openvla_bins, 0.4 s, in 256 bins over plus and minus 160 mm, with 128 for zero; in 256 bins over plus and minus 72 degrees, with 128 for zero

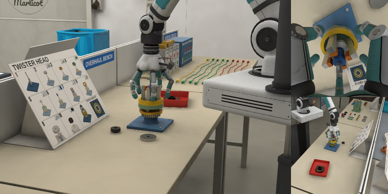R 19 -13 1587, -1 97 24, -98 -5 18, 105, tips 0 -60 146, 57 -18 146, 36 49 146, -36 49 146, -58 -19 146. Camera 490, 1 -97 -24

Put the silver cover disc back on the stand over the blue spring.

129 75 111 128 125 128 169 128 128 128 128 128 128 128 128 128 128 128 128 128 128 128
